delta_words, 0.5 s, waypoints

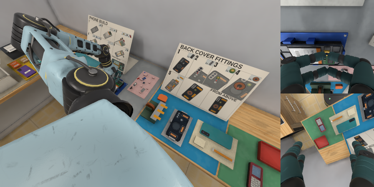R 505 293 48, 0 100 0, -53 0 85, 112, tips 19 -66 131, 19 66 131, -19 66 131, -19 -66 131. L -162 587 505, 23 96 -16, 56 0 83, 2, tips 19 8 109, 19 -10 110, -19 -7 108, -19 7 108. Base. Head 58 55. Camera 624, 0 82 57, 100 0 0

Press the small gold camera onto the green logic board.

R right 0 L right 1 down 18 near 1 tipaway 2 tipleft 3 close 2t500497498i500504497m500501499r500498499 B500500500
